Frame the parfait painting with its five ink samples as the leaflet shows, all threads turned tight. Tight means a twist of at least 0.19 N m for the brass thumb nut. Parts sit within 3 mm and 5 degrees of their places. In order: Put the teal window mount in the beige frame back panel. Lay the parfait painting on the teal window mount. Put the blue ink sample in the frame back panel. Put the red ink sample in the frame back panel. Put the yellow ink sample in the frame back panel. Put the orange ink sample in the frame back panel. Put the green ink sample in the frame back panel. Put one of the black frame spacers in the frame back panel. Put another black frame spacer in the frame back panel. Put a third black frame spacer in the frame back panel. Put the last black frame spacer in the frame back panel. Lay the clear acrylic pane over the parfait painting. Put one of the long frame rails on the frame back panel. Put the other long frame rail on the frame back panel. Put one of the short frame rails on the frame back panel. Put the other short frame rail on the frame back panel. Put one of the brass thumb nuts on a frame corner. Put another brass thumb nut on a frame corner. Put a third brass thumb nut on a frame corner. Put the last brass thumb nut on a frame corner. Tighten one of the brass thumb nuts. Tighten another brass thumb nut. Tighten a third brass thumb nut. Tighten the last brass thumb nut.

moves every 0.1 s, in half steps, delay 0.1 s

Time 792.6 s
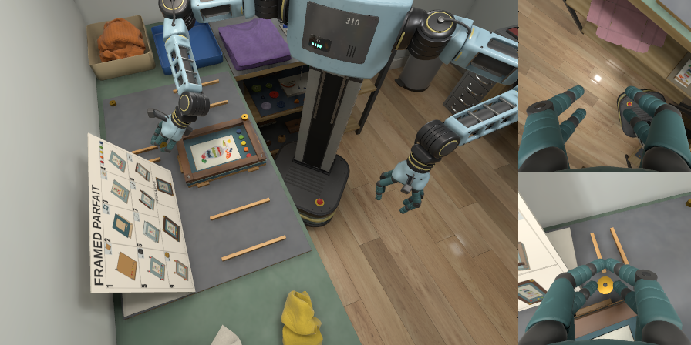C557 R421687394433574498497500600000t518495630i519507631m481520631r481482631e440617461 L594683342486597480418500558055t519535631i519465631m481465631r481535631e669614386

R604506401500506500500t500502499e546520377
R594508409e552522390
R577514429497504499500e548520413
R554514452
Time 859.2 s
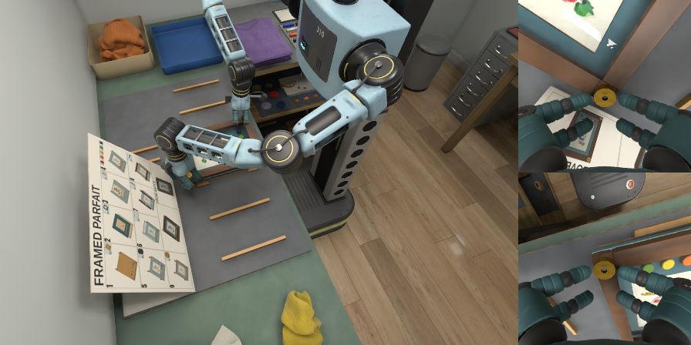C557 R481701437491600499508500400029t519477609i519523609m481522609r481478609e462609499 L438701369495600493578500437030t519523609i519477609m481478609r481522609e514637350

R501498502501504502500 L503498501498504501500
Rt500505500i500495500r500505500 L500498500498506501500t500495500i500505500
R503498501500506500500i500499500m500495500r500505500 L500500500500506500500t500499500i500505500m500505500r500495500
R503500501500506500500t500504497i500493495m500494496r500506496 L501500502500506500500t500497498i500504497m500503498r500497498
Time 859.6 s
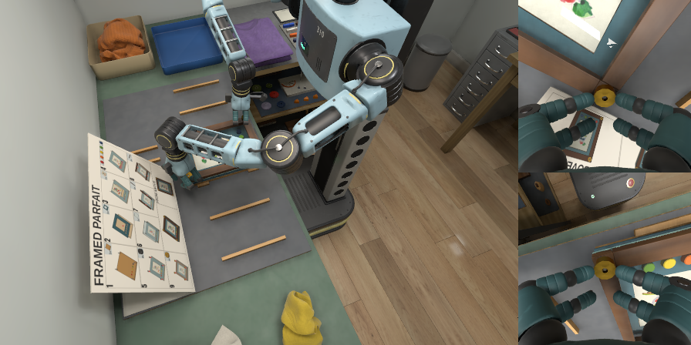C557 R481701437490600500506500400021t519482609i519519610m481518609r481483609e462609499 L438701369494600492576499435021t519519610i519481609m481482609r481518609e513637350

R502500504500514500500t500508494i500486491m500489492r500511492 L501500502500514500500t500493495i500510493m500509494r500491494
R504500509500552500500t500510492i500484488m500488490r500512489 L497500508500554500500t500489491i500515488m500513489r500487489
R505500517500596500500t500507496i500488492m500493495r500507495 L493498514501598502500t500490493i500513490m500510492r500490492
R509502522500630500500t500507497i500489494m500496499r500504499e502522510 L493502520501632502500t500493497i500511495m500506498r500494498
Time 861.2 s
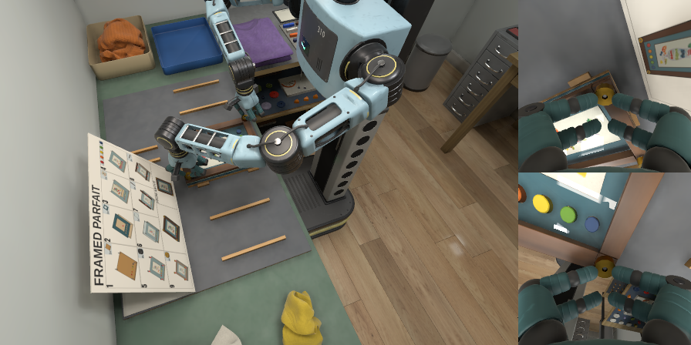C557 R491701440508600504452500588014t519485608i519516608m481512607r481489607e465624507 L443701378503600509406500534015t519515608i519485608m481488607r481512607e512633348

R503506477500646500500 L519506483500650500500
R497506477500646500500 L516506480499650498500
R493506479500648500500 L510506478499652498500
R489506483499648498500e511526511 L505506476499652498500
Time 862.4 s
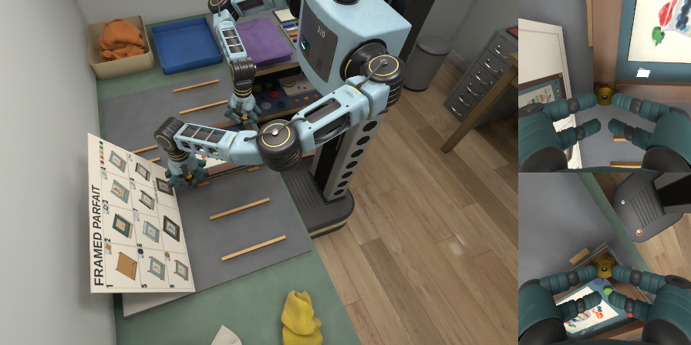C557 R484701433495600492588500452014t519485608i519515608m481512607r481489607e470638511 L442701368501600491599500514015t519515608i519484608m481488607r481512608e511628348

hold
R500506504500518500500 L498506501497518499500
hold
hold
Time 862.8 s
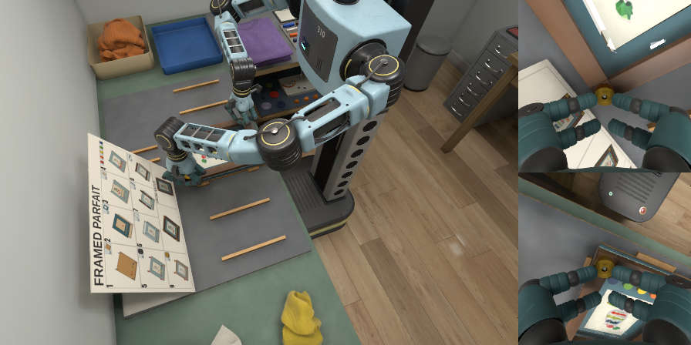C557 R482701434493600494567500426014t519485608i519515608m481512607r481489607e471639512 L440701368498600491598500480015t519515608i519484608m481488607r481512608e511627348

hold
Ri500497499 Li500503499
R503506501498498501500t500501500i500499500 L502506499500498500500t500499500i500501500
R503506501498494501500t500499500i500501500m500501500r500499500 L503506501500494500500t500501500i500499500m500499500r500501500
R504506498498482501500t500496500i500503500m500503500r500497500 L504506500500482500500t500504500i500496500m500496500r500504500
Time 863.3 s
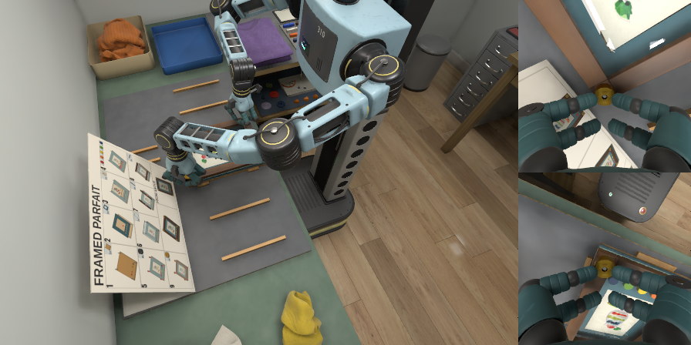C557 R482701434493600494568500426014t519485608i519516608m481512607r481488607e471639512 L440701368499600491598500481015t519515608i519484608m481488607r481512608e511627348

R509504496498444501500t500494500i500506500m500506500r500494500 L512504502498442501500t500506500i500494500m500494500r500506500
R516504491498400501500t500491502i500509502m500509501r500491501 L520504500498396501500t500508501i500491501m500491501r500509501
R521502493500368500500t500492502i500509502r500492501 L524502505498364501500t500508501i500492501
R524500494500358500500t500497501r500494501e486470493 L525500509500352500500t500504501i500497501m500495501
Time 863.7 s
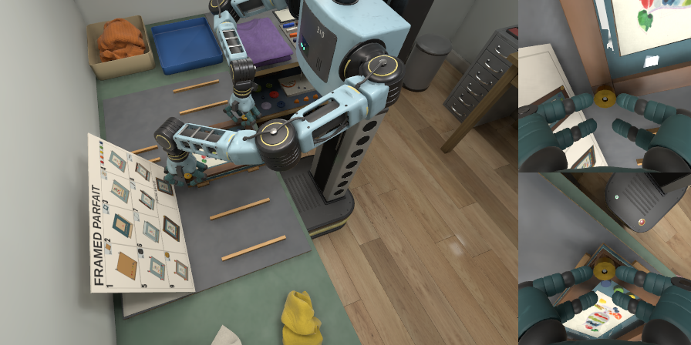C557 R484702433496600491590500456027t519478608i519521608m481518608r481482608e471638512 L442702368502600491598500518027t519522608i519478608m481481608r481519608e511628348

R526498500500356500500t500501500i500501500m500503501e486468493 L523498514500350500500t500500501i500500501
R525498503498356501500t500502500i500498500r500498501e485466491 L520498518500350500500
R523500508498354501500 L515498520499350498500t500498500
R521500513500354500500 L511500521499350498500
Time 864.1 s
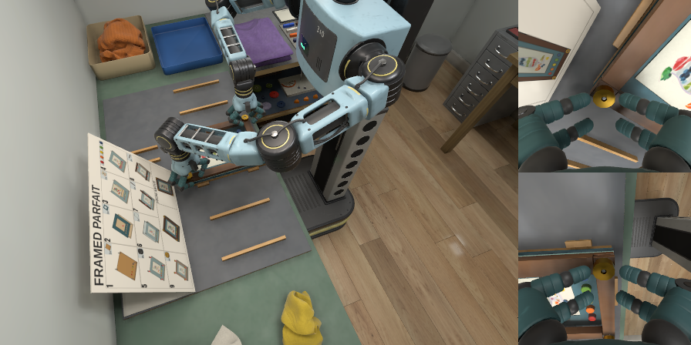C557 R489702433504600491588500548030t519477609i519523609m481522609r481478609e468632510 L446702371509600497539500592030t519523609i519477609m481478609r481522608e511630348

R518500516500354500500 L504500524500350500500
R515498520500354500500 L499498524500350500500
R509500522500354500500 L494498522500350500500
R506498524500356500500 L489498520500350500500
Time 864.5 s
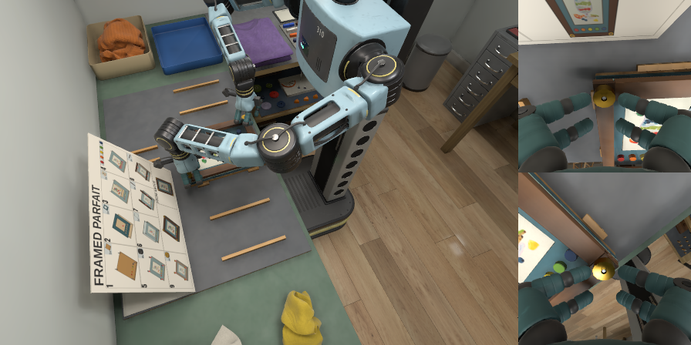C557 R491702436509600498521500598029t519477609i519523609m481522609r481478609e466628509 L445702375508600505453500588029t519523609i519477609m481478609r481522608e512632348

R499500524500356500500e489470485 L485500517500350500500
R495500524500356500500 L482500514500350500500
R490500522500354500500 L480500508500350500500
R485498517500354500500 L479498502500350500500e502514506
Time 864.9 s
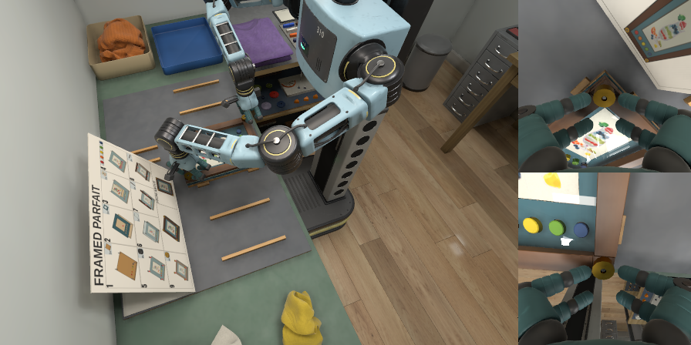C557 R490702441508600505440500580029t519477609i519523609m481522609r481478609e465623507 L442702378502600509402500519029t519523609i519477609m481478609r481522608e512633348

R484498513500354500500 L480498498500352500500
R480500510500356500500 L480498493500352500500
R480500504500356500500 L482500488500350500500
R478500498501354502500e492468482 L484500483500350500500
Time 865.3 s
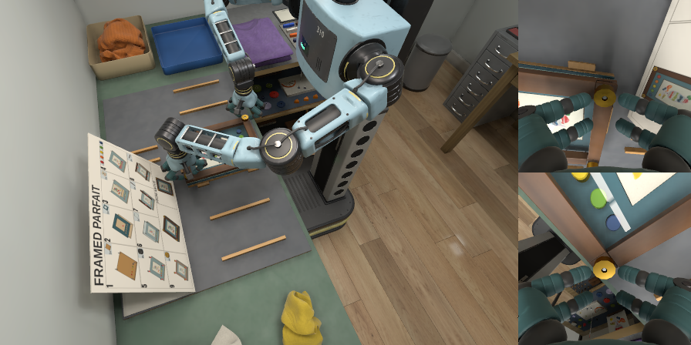C557 R487702443501600509400501507029t519477609i519523609m481522609r481478609e464619505 L438702377494600507423500436029t519523609i519477609m481478609r481522608e513635349

R478498494501354502500 L490500480500350500500
R481498491500354500500 L493498479500350500500
R483498485500356500500 L499498477500350500500
R486500482500356500500 L505498476500350500500
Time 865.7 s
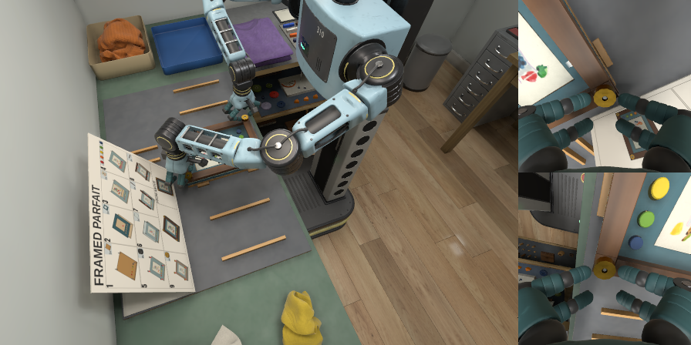C557 R483702441493600507430500429029t519477609i519523609m481522609r481478609e463613502 L436702373491600500501500400029t519523609i519477609m481478609r481522608e513636349

R492500480500356500500 L512500476500350500500
R495500478501362502500 L513500479500358500500
R498498486501402502500 L512500486500400500500
R501498491500448500500 L508498494500446500500
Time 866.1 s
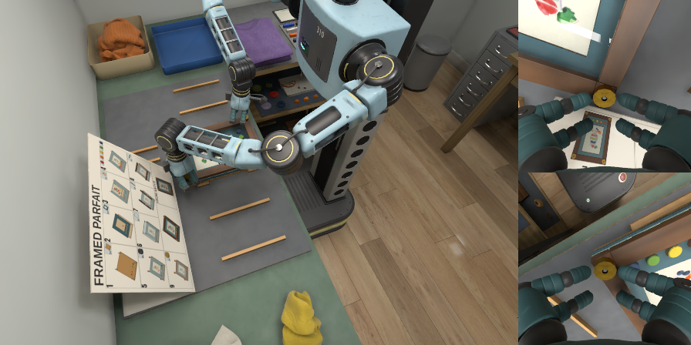C557 R481702437490600500501500400029t519477609i519523609m481522609r481478609e462609499 L437702369494600494573500432029t519523609i519477609m481478609r481522608e514637349

hold
L503498501
hold
Rt500505500i500495500m500495500r500505500 Lt500495500i500505500m500505501r500496501
R503500501500502500500 L503498501500502500500
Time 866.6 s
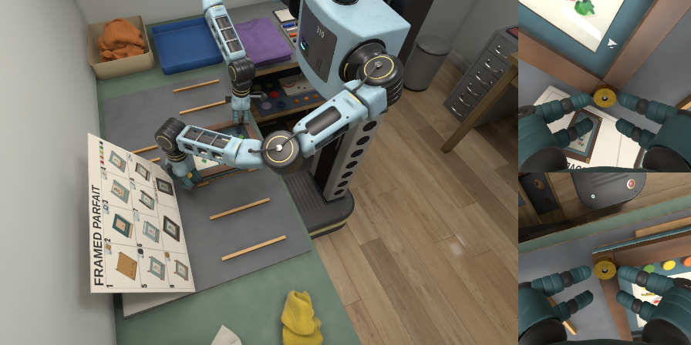C557 R481702437491600499509500400029t519478609i519523609m481522609r481478609e462609499 L438702369494600493578500438029t519523609i519477609m481478609r481522608e514638349

Rt500505500m500495500r500505500 Lt500495500i500505500m500505500r500495500
R503498501500504500500t500501500i500500501m500495500r500505500 L503498501500504500500t500501500i500505500m500505500r500495500
Rt500499500i500501500m500495500r500505500 Lt500501500i500500499m500505500r500495500
Rm500495500r500505500 Lm500505500r500495500
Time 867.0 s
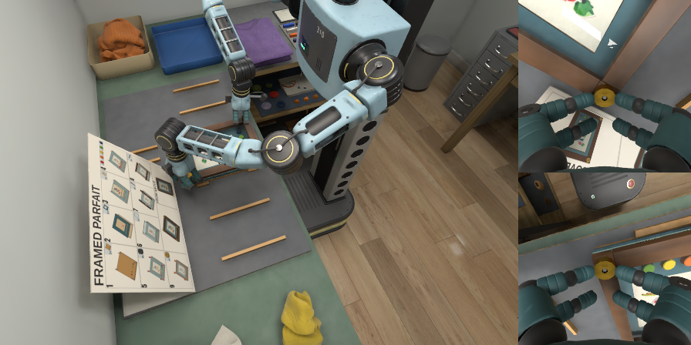C557 R481702437491600499508500400022t519482609i519519609m481517609r481483609e462609499 L438702369494600493578500437021t519519610i519481610m481483609r481517609e514637349

R501500502500502500500m500495500r500505500 L503498501498502501500i500499499m500505500r500495500
Rm500495500r500505500 Lm500505500r500495500
R501500502501504502500m500495500r500505500 L503498501500504500500m500505500r500495500
Rm500495500r500505500 Lm500505500r500495500
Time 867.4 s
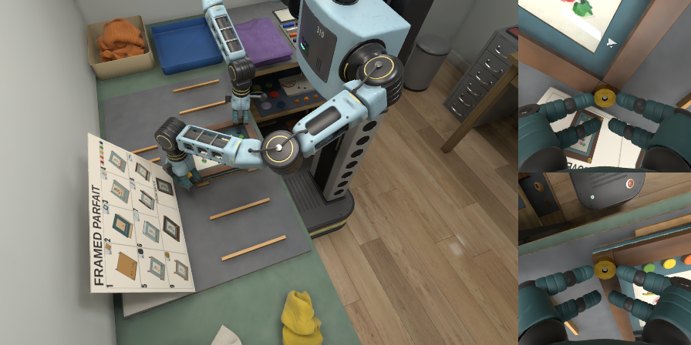C557 R481702437491600499506500400024t519480609i519521609m481511609r481489609e462609499 L438702369494600492577500436023t519520610i519480609m481490609r481511609e514637349

R503500501m500495500r500505500 Lm500505500r500495500
R503500501500502500500t500501500m500499500r500501500 L503500501500502500500m500502500r500497500
Rt500505497i500492496m500495496r500505496 Lt500494496i500508496m500506495r500494495
R503498501500504500500t500510494i500485491m500489490r500511490 L503498501500504500500t500489493i500514491m500512489r500489489
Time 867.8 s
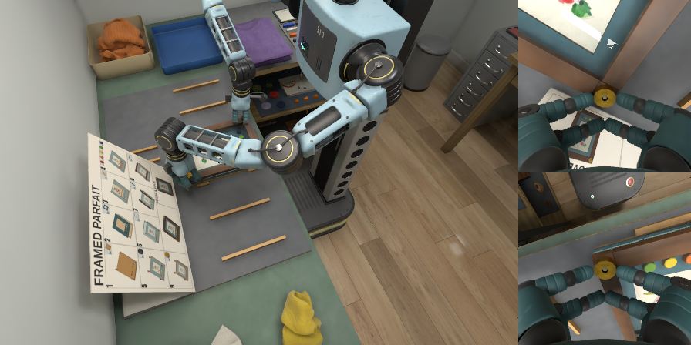C557 R481702437490600500505500400023t519481609i519521609m481507609r481493609e462609499 L438702369494600493576500435023t519520609i519481609m481493610r481507609e514637349

R503498503500510500500t500512491i500482486m500485485r500515485 L501498502500510500500t500487491i500518487m500516485r500485485
R504500509500548500500t500509494i500485490m500488489r500512489e500504500 L496498506500548500500t500492495i500513491m500512489r500488489
R505502517500592500500t500509495m500488490r500513490 L494502511498590501500t500492496i500513492m500512490r500488490
R509502522500626500500i500486491r500513490 L492502518498622501500r500487490
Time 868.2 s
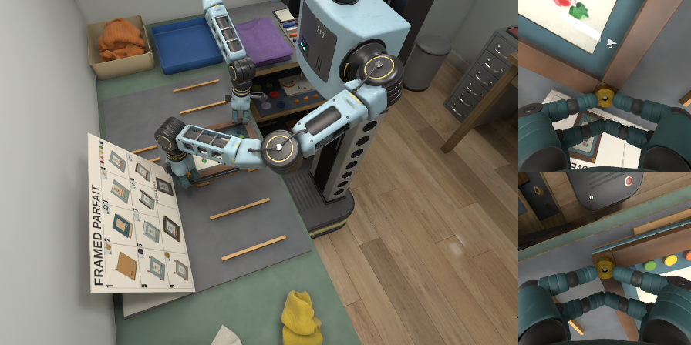C557 R481701438491600501490500401015t519485607i519516607m481505606r481495607e462610500 L437701370493600494565500424015t519516607i519485607m481495607r481505607e513637350

R514502522500640500500t500509494i500485490m500487489r500513489 L496502521501634502500t500491495i500514491m500513489r500487489
R517502519500642500500t500510494i500484489m500486489r500514488 L498502522500638500500r500486489
R520504516501642502500 L503502523501640502500t500490494i500515490m500514488r500486488
R522504512501642502500 L507502523500640500500
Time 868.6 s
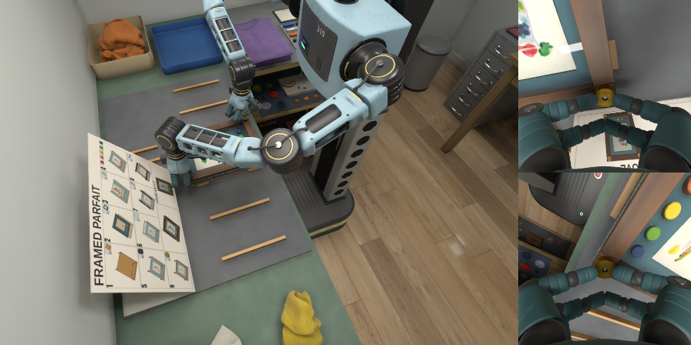C557 R483701441495600507422500438015t519485607i519516607m481505607r481495607e463615503 L436701373491600500493500400015t519516607i519485607m481495607r481505607e513635349

R525504507501642502500e504528509 L511502521501638502500
R525504503500642500500e505526511 L517504519500638500500
R523504499500644500500 L520504516501638502500
R523504493500644500500 L521504513500638500500
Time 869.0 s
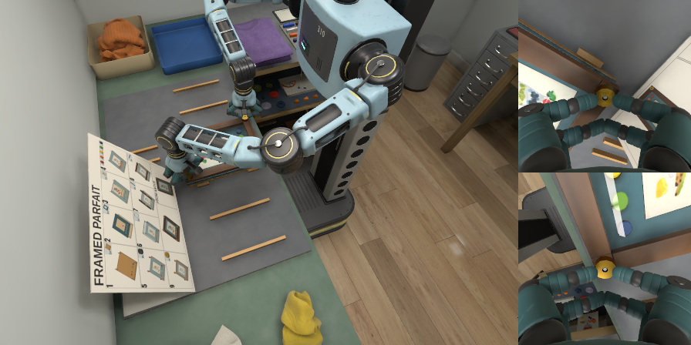C557 R487701442501600509401500516015t519485607i519516607m481505607r481495607e464619505 L438701377494600507423499437015t519516607i519485607m481495607r481505607e513634348

R520504490502644499500 L523504508502638499500
R517504484502642499500 L523504503502638499500
R513504484499642498500 L524504501502632499500
R509504481500642500500e507524512 L517504499500594500500
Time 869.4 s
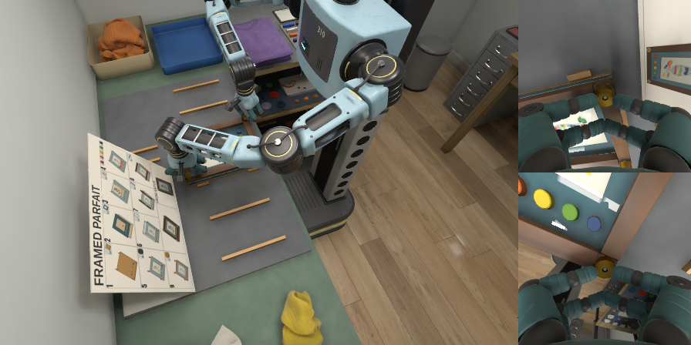C557 R490701440508600505446500584015t519485607i519516607m481505607r481495607e465624507 L442701378501600509401500512015t519516607i519485607m481495607r481505607e512633348

R505504481500636500500 L511504500500550500500
R503504486499598498500 L505504502
R501504493499552498500
hold
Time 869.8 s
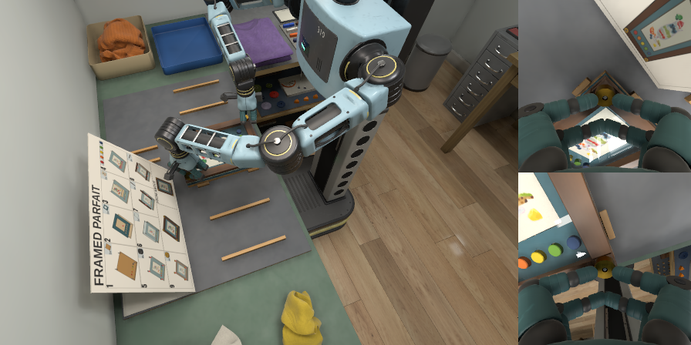C557 R491701437509600499513500599015t519485607i519516607m481505607r481495607e466627509 L443701377504600508409500542015t519516607i519485607m481495607r481505607e512633348

hold
hold
R501504497500528500500 L507504501502528499500
R500504494500554500500 L510504498502554499500
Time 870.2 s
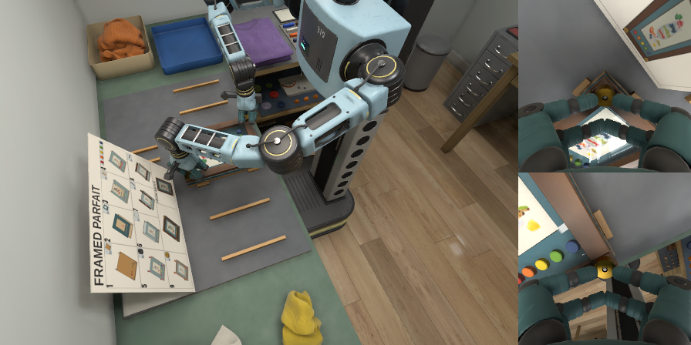C557 R491701436509600498517500599015t519485607i519516607m481505607r481495607e466627509 L443701377504600508410500543015t519516607i519485607m481495607r481505607e512633348

R499504492500568500500 L512504497502566499500
R498504494499560498500 L512504497500560500500
R498504496499540498500 L508504499500540500500
Lt500490494i500515488m500515487
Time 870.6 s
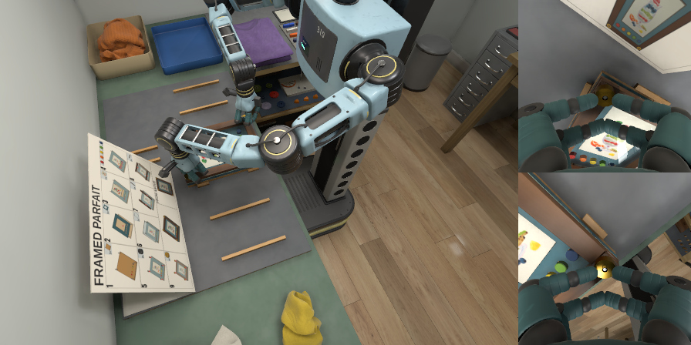C557 R491701435508600495550500587015t519485607i519516607m481505607r481495607e467630509 L444701376506600507429500571015t519516607i519485607m481495607r481505607e512632348

hold
hold
hold
R497504497500542500500 L507504497501540497500
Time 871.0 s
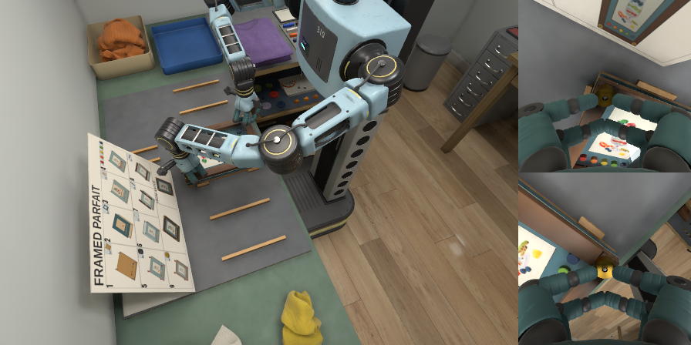C557 R490701435508600495554500584015t519485607i519516607m481505607r481495607e467630509 L445701376506600506433500575015t519516607i519485607m481496608r481505607e512632348

R492504492500582500500 L511504491499582498500
R487504490500614500500e508518508 L512504486500614500500
R485504491500620500500e507518506 L508504484500620500500
R487504495500602500500 L507504486502602499500
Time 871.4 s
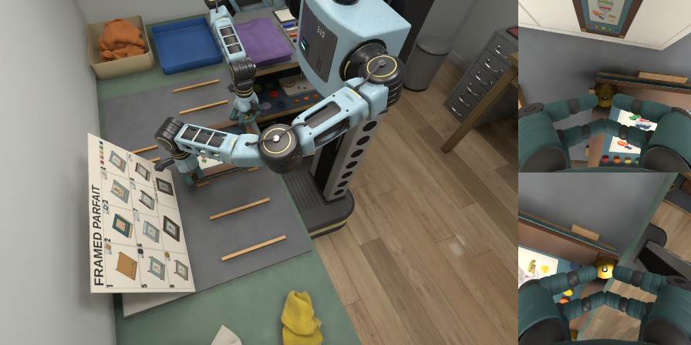C557 R489701433505600492585500553015t519485607i519516607m481505607r481495607e468632510 L446701374508600503472500596015t519516607i519485607m481496608r481505607e512631348

R490504498497578499500 L504504490499578498500
R496504500497546499500 L504504494499546498500
R498504501
R501504502500508500500
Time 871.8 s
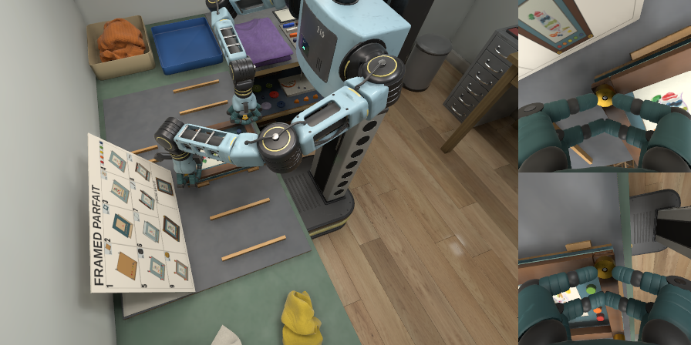C557 R487701432501600491599500514015t519485607i519516607m481505607r481495607e469634511 L446701372509600499513500599015t519516607i519485607m481496608r481505607e512630348

hold
hold
R498504501500528500500 L503504497500528500500
R494504500498554501500 L501504493500554500500
